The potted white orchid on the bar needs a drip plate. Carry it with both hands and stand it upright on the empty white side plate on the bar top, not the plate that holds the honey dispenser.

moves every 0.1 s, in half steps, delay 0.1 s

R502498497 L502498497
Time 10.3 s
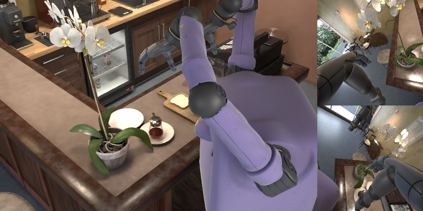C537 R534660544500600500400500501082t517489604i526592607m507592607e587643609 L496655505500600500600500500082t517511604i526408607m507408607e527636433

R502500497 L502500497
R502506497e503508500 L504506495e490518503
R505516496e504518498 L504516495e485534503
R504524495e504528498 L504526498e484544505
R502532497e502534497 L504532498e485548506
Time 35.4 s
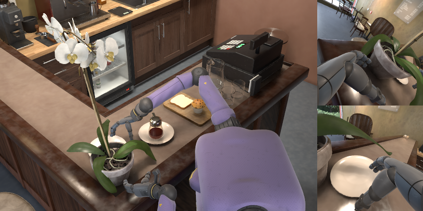C537 R448798587484592463408499539082t517489604i526592607m507592607e545735621 L471793513484533593592471526082t517511604i526408607m507408607e503794407

R492496435472476504500i500499500
R492496438472476504500i500501500
R492494441472478506500i500501500
R494494452476484504500i500501500
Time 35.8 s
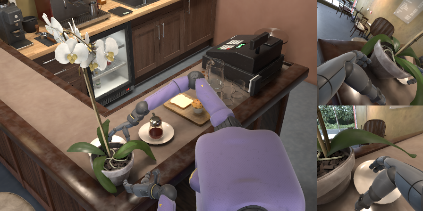C537 R446797572491580440402504520082t517489604i526592607m507592607e540740620 L471793513484533593592471526082t517511604i526408607m507408607e503794407

R497494462482488504500i500499500
R499494472488492503500i500499500
R500496480493494502500i500499500
R501496488i500501500
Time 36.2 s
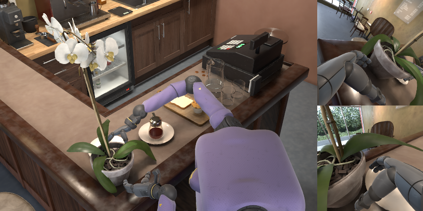C537 R444797565494572431401503512082t517489604i526592607m507592607e537747621 L471793513484533593592471526082t517511604i526408607m507408607e503794407

Ri500501500
Ri500501500
Ri500499500
Ri500499500
Ri500499500
R504498495i500501500
Ri500501500
Ri500501500
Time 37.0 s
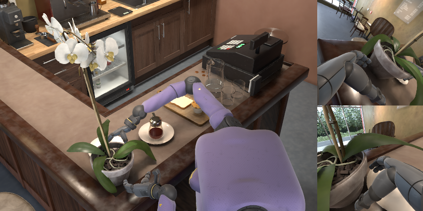C537 R444797563494571430401503511082t517489604i526592607m507592607e537747621 L471793513484533593592471526082t517511604i526408607m507408607e503794407

R502496497i500499500
Ri500499500
Ri500499500
R498498493497498500500i500501500 L497496500
R489500484497494500500i500501500 L488498506
R483500479497492500500i500501500e469504484 L481498511
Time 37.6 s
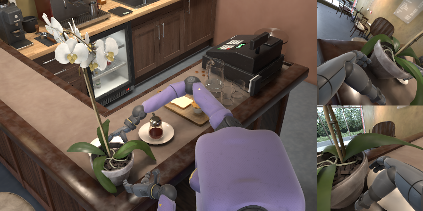C537 R444797563495571430401503510082t517489604i526592607m507592607e536748621 L471793513484533593592471526082t517511604i526408607m507408607e503794407

R481498475497490500500i500499500e466504482 L480498513
R490498474497492500500i500499500e474502485 L483498512
R501496476i500499500e481496488 L489496514
R506496479i500501500e489492491 L496496515
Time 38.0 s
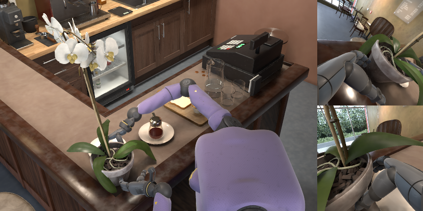C537 R440797558500569428400503503082t517489604i526592607m507592607e531749618 L466793516484533593592471526082t517511604i526408607m507408607e502794410

R507496478i500501500e493488492 L496498515
R508498476i500501500 L495498514
R507498475t505501501i500499500 L497498518
R507498475t506501501i500497501 L498496519i500501501
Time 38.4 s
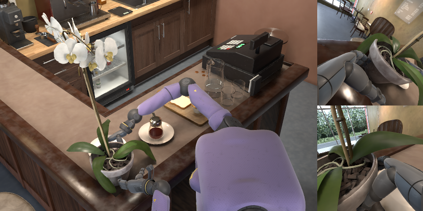C537 R441797556499569428400503504082t512488603i526595606m507594606e530747617 L464793518483533593592471527082t517511604i526407606m507407606e501793413

R507496475t507502501 L499496517i500502501
Rt508503502i500492503
Rt509503502i500491503 Li500503501
R510496477t510503502i500489503 L503496512502508501500
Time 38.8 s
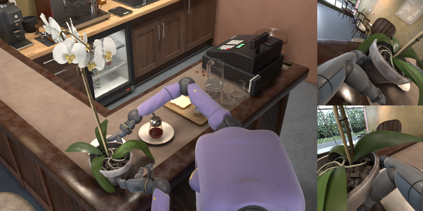C537 R440797555498569427400503506082t513488603i526598605m507598605e530746616 L464793519481533592591471529082t517511604i526406606m507406606e501794414

Ri500487503
Rt510503502i500486504 Li500504502
R510490477500496500500t510504502i500485504 L504490511i500505502
R513480477500498500500t511504502i500484504 L503480510502512501500
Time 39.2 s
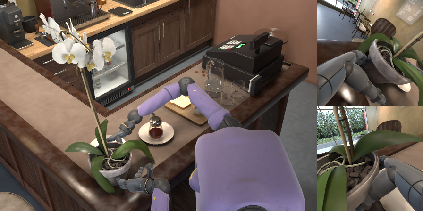C537 R440798555497569427400502506082t514487603i526598605m507598605e530746616 L463793519480534592591471530082t517511604i526406606m507406606e501794415

R514464478501500498500t511505502i500482504 L501464508503516502500i500507502e491472493
R516446479501502498500i500481504 L501446508505520504500
R517438491502508501500t507506502i500480504 L495436516504524505500i500509503
R515442509500514503500i500479504 L484438533504530505500i500510503
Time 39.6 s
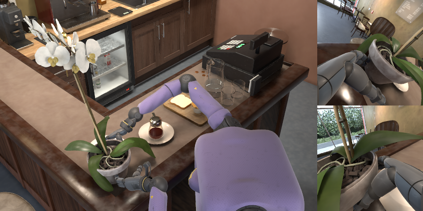C537 R441792555496569428401504510082t519487603i526598605m507598605e531740615 L462788518484534593591470527082t517511604i526404605m507404605e499789413

R508454532500518503500t505507503i500478504 L476448554504534505500i500511503
R505474546500518503500i500477504 L472468569504536505500
R500488553500514503500t504508503i500476504 L472482579504534505500i500512503e487466556
R497490553500512503500t504509503i500475504 L476488583505530506500i500512503e490466565
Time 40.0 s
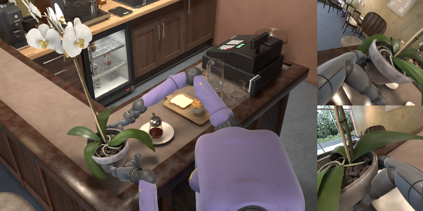C537 R441785566483569430404504527082t519486603i526597605m507597605e538731616 L456781526500535594594469512082t517511604i526405606m507405606e496781417

R496490555500510503500i500474503 L480486585505526506500i500513503
R494488554502506504500t504510503i500473503 L486486587505522506500
R491490554501502506500t504510503i500472503 L489490590506520505500i500513503e503464594
R488492554499500504500i500471503 L490494591505518504500e509450596
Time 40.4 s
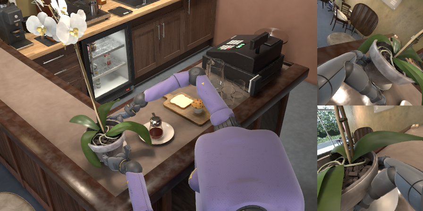C537 R438785583475569432408504538082t518487603i526597605m507597605e542734619 L448781541511534593595470500082t517511604i526407606m507407606e495775431

R491500541t504511503 L496498578504514505500e514460589
R495512516502496504500i500470502 L506508555505512506500e515482565
R499516494t504512503i500469502 L513514533e512496540
R503510480t504513503i500468502 L518514519e508510529
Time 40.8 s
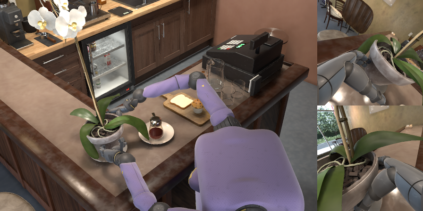C537 R435789597472569433409504542082t517486603i526597605m507596605e543742622 L443784554515534593595470496082t517511604i526409607m507409607e497767446

R506502476t505514504i500467502 L522504514
Rt505516504 Li500509502
Rt504517504i500466502 L523490516
Rt504518504i500465501 Li500508502
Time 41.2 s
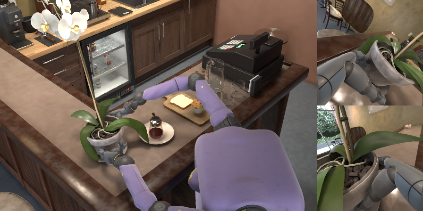C537 R435792597472569434410504542082t517486603i526596605m507596605e542744622 L443788555515534593595470496082t517511604i526410607m507410607e497768447

R504486475500492503500t504518504
Rt504519504i500464501
Rt505520504i500463501 Li500507502
Rt505521505i500462501
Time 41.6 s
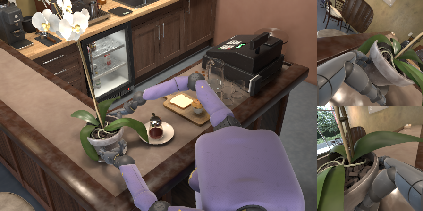C537 R435792597472569433410504542082t517487603i526596605m507596605e542744622 L443788555515534593595470496082t517511604i526410607m507409607e497768447

Rt505522505
Ri500461501 Li500507502
R507488475t505523504i500460500 L525490514i500507502
R507496475t506523504 L525498514
R507504475 L525506514i500507502
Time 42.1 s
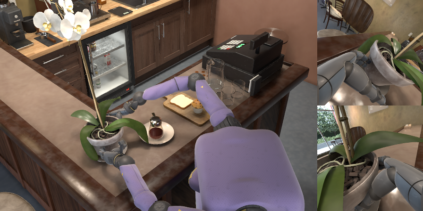C537 R435792597472569433410504542082t517488604i526596605m507596605e542744622 L443788555514534593595470496082t517511604i526409607m507409607e497768447

R505506474t506524504 L525510514i500506502
R504504475 L525506514
R506504476t506525505 L525506514
R504504478 L522506514
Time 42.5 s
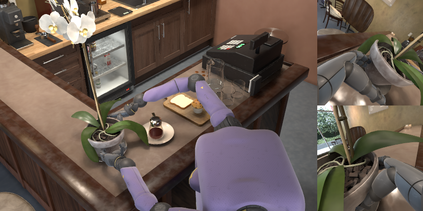C537 R436795597471569434409503542082t515489604i526596605m507596605e542746623 L443791555514533593596471496082t517511604i526409607m507409607e497770447

R505504484t508525505 L519504507
R505502491t509525505i500460500 L520500500i500505501
R505500494t510525505 L519498489i500504501
R503498492t509524504 L520496477
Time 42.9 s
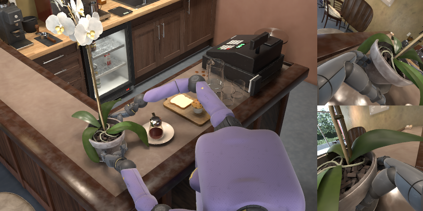C537 R436796598471569433409502541082t515490604i526592606m507592606e542747623 L444792554515533593596472494082t517511604i526409607m507409607e497771446

R497494485t509518502i500470498 L523492467
R487492477t508512501i500475498 L523492460
R476492472t507507500i500479498 L528490448i500501500
R470492470t507504500i500482499 L533486437i500498499e491498430
